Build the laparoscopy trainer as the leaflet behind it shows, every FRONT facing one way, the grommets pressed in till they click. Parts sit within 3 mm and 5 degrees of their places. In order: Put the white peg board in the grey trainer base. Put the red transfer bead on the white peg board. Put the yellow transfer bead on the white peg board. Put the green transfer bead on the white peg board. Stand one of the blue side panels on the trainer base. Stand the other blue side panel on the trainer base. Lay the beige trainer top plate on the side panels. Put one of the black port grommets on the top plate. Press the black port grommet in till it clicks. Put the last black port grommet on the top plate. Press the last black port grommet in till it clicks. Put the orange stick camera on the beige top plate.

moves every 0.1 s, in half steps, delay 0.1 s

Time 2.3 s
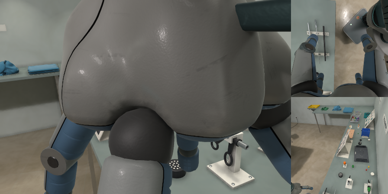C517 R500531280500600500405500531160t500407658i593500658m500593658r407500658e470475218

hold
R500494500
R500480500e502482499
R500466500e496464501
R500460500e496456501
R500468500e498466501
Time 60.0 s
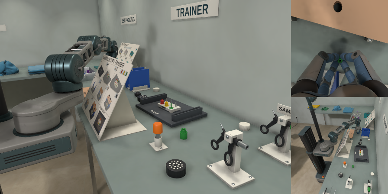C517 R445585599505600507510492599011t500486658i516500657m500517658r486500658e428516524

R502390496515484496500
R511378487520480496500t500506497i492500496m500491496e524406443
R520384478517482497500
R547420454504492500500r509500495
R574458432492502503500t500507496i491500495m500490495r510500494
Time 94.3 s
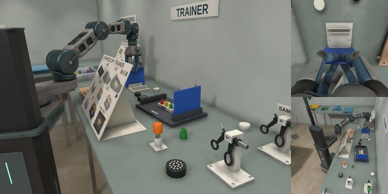C517 R475565615500600501407499536011t500486656i514500657m500516657r485500657e433500557

Rt500520487i466500475m500467476r533500476
hold
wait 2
R499472499504500496500
R501444493508500494500
R518434459506498494500
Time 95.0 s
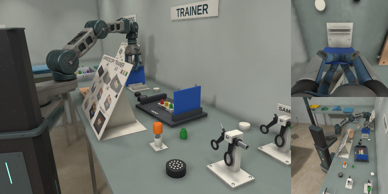C517 R475560615502600503407501536010t500486656i514500657m500515656r485500656e431496555

R541448422500498500500
R556468398497496503500
R559482387494496503500
R557488385493494504500
R557490385
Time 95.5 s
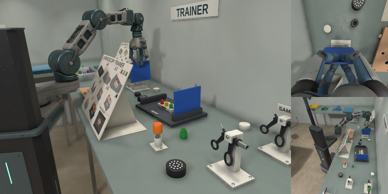C517 R487552590501600501405500532010t500486656i514500657m500515656r485500656e436486539

R557492382497496503500
R550490378499496501500
R539488375500494500500e509470419
R530488373e502470418
R523488371500496500500e497472421
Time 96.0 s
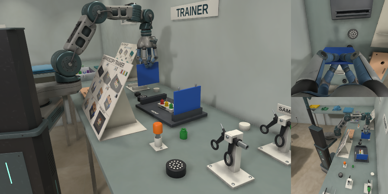C517 R499549558500600501404499528010t500486656i514500657m500515656r485500656e439479519

R519490373499494501500e494474426
R518490374497494500500e493478431
R518490380497496500500
R514492404500496500500
R510494431
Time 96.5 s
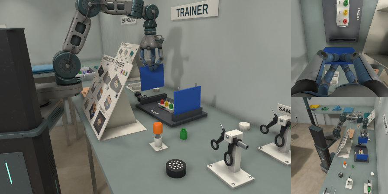C517 R503547527500600501403500524010t500486656i514500657m500515656r485500656e437473501

R504496465t500519488
R501498487
hold
hold
R499514499499500501500
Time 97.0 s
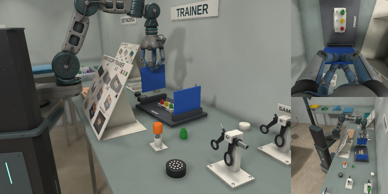C517 R504547523499600501403499524010t500486656i514500657m500515656r485500656e437473499

R497528497500498503500
R496534499
R497528497
R499516499
R500506500
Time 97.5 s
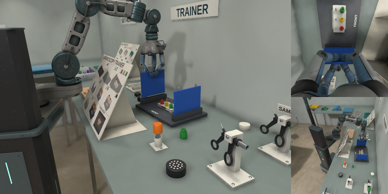C517 R503553522498600501403498523010t500486656i514500657m500515656r485500656e438473499

hold
hold
hold
R500500500
R500506500501500501500
R500510500
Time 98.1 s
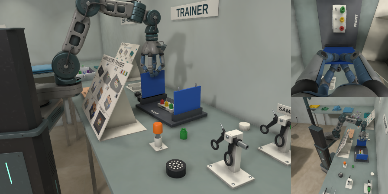C517 R503554522498600501403498523010t500486656i514500657m500515656r485500656e438474499

R499510499
R499510499
R500510500
R500510500
R500510500
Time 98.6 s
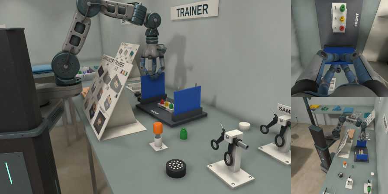C517 R503557522498600501403497523010t500486656i514500657m500515656r485500656e439474499

R500510500t500518489i466501474m500467476r533501476
R500510500
R500510500
R500510500
R500510500
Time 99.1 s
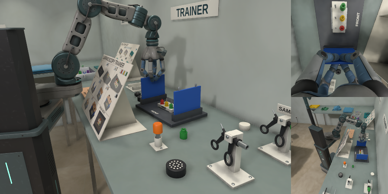C517 R503560522497600501403497523010t500486656i513500657m500515656r485500656e440475499

R500510500
R497508500
hold
R500500500
hold
hold
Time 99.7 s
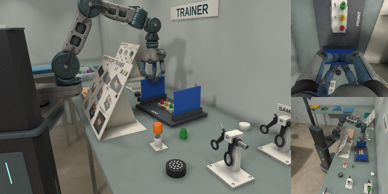C517 R503562522498600501403497523010t500486656i513500657m500515656r485500656e440475499

Rt500514492i473501482m500474483r526501483
Rt500505498i490500495m500490495r509500495
Rt500499500i501500500m500501500r499500500
Rt500497500i503500500m500503500r497500500
Rt500495500i505500500m500505500r496500500
Rt500491501i510500500m500508500r492500500
Rt500490501i511500500m500508500r491500500
Rt500495501i507500500m500505500r495500500
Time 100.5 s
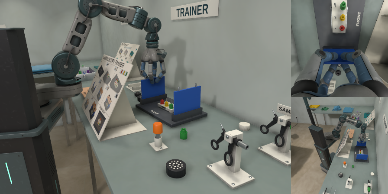C517 R503562522498600501403497523025t500478657i522500657m500522657r478500657e440475499

Ri502500500m500501500
Ri499500500
hold
hold
R499472501
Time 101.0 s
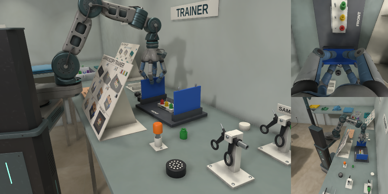C517 R503562522498600501403497523031t500475657i525500657m500525657r475500657e440475499

R493446504500506500500t500494500i507500500m500507500r494500500
R469444526500526500500t500482500i519500500m500519500r482500500
R444460551499546501500t500471500i530500500m500530500r471500500
R427476568497560500500t500465500i536500500m500536500r464500500
R418486571497564500500t500463500i544500499m500539500r461500500
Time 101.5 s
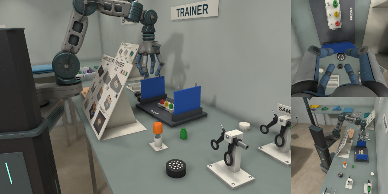C517 R496552529498600501410498544075t500452658i546500658m500546658r454500657e430471503

R420490570499566499500t500467500i542500499m500539500r461500500
R423492570499566501500t500478500i527500499
R421492571499566501500t500486499
R421492568499566501500t500494499r494500499
R421492568500566500500
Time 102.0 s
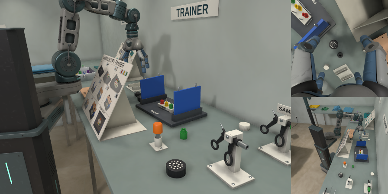C517 R478549546499600500445499584158t500412658i591500657m500589658r411500658e418468509

R424492565500566500500
R432496554500566500500
R442502541499566501500
R452508529500566503500
R456512521501564501500
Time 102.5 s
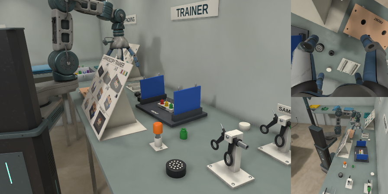C517 R458549562500600500508500600160t500409657i591500657m500591658r409500657e404467516

R458512517500564500500
R458510517500566500500
R459512516500566500500
R459512516501566501500
R459512516501566501500
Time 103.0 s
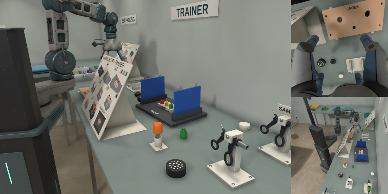C517 R447552566500600500562500578160t500409657i591500657m500591658r409500657e396467519

R455512517500564500500
R436518519500558500500
R418522520500550500500
R398528520
R391530519500504500500
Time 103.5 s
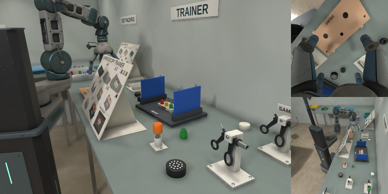C517 R431556572500600500593500538160t500409657i591500657m500591658r409500657e385466520

R405528513500494500500
R432520509501492501500
R466510503
hold
R500500500
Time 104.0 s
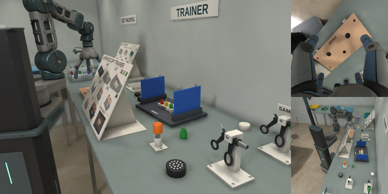C517 R413562574500600501591500541160t500409657i591500657m500591658r409500657e378467518

hold
hold
Ri501500500r498500499
Rt500499500i510500496m500501500r490500496
Rt500498500i522500489m500502500r478500489
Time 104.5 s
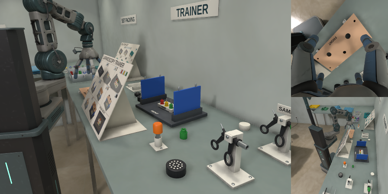C517 R413562574500600501591500541160t500409657i594500657m500591658r406500656e378467518

Rt500498500i525500487m500502500r474500486
Ri519500488r480500488
Ri513500491r488500492
Ri508500493r492500493
hold
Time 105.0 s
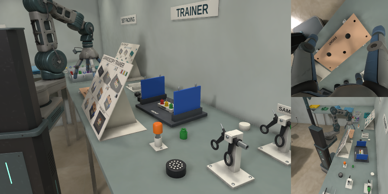C517 R413562574500600501591500541160t500407657i621500641m500593657r379500641e378467518

Rr497500497
R500510500t500504501m500496501
R500530503t500511504i498500501m500484505r502500502
R501552504499500499500t500505502i499500500m500492503r501500501
R503568506t500511503i496500503m500482504r505500505
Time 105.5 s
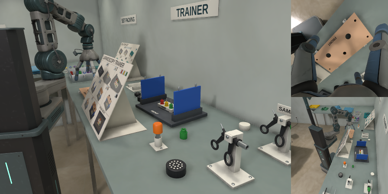C517 R413567575500600500591500541150t500414660i622500639m500583661r377500639e380466522

R501574504t500495498i502500499m500508497r499500499
R500570503500500500500i502500499
R500560503t500492497i503500498m500512496
R500548500
R500538500
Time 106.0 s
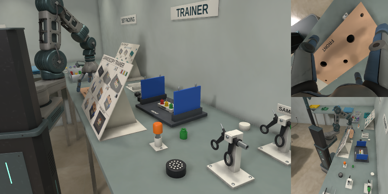C517 R414584576500600499591500541160t500409658i624500638m500590658r376500639e387468533

R500530500
R500522500
hold
hold
hold
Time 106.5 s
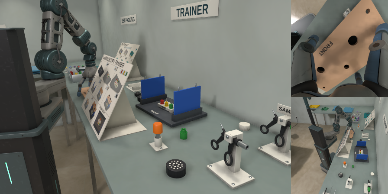C517 R414589575500600500591500541160t500409658i624500638m500591658r376500638e389469536

Rt500505500m500496500
hold
Rt500505500m500496500
Rt500504500m500496500
Rt500505500m500496500
Rt500504500m500496500
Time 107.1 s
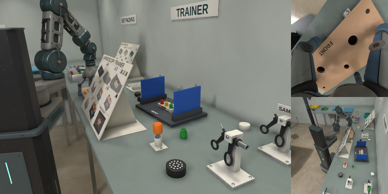C517 R414589576500600500591500541149t500416658i624500638m500585658r376500638e389469536

Rt500504500m500496500
Rt500504500m500497500
Rt500504500m500497500
Rt500499500m500497500
Rm500497500
Rt500506501i499500501m500494501
Rt500518501i497500503m500477502r503500502
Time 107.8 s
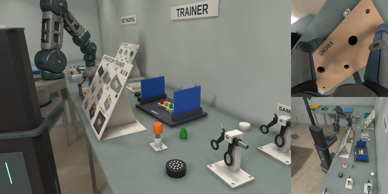C517 R414589576500600500591500541138t500421658i624500638m500578658r376500638e389469536

Rt500528500i493500506m500460500r506500505
Rt500529499i493500506m500455498r507500506
Rt500529499i493500506m500453497r507500505
Ri493500505r507500505
Ri493500505r507500505
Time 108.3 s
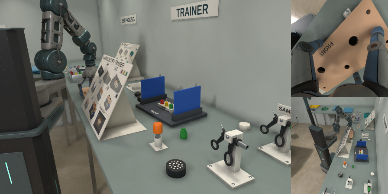C517 R414589576500600500591500541133t500426658i616500645m500578658r385500645e389469536

Ri493500505m500454497r507500505
R500496500
R500474500i493500505r507500505
R500446500500496500500
R499420499501478496500
R499406499501460490500
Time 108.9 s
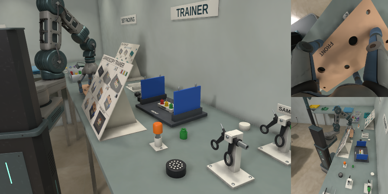C517 R414582575501600500590499543133t500426658i614500646m500578658r386500647e386468532

R499402501503448489500
R503406500501444487500
R525414494501450487500e491504438
R552422490503460489500
R586444484504480493500
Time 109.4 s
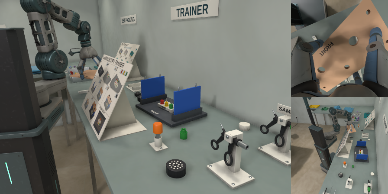C517 R419556575511599506560489579133t500426658i614500646m500578658r386500647e379467512

R610466480504500496500
R623480478503512497500
R624484477503514497500
R621484471504514496500
R619482463504512496500
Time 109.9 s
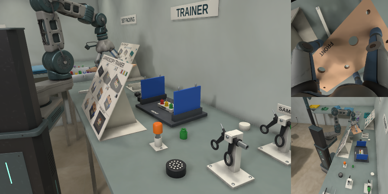C517 R446551569513599508563485576133t500426658i614500646m500578658r386500647e388467513

R614482450504512496500
R607482440503512497500
R604484434504512499500
R606484433506512497500
R606484430504512496500
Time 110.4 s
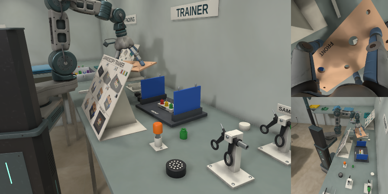C517 R478547553516598510571481568133t500426658i614500646m500578658r386500647e405467513

R601482429503512497500
R594484422503512497500
R590484415506510497500
R580484405506510497500
R574484399503510497500
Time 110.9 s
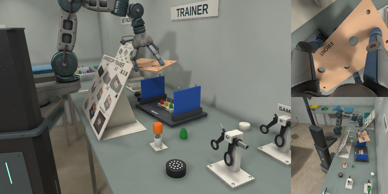C517 R502543532519598512577478560133t500426658i614500646m500578658r386500647e420469506

R572484399503510497500
R572486399504510499500
R570486401504510499500
R566486405503510497500
R553488426503508497500
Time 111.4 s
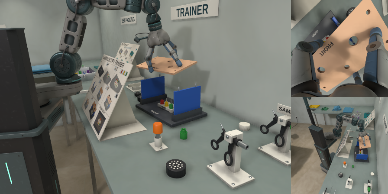C517 R520539506521597513581476553133t500426658i614500646m500578658r386500647e435472494

R538492447503506497500
R520494472
hold
hold
hold
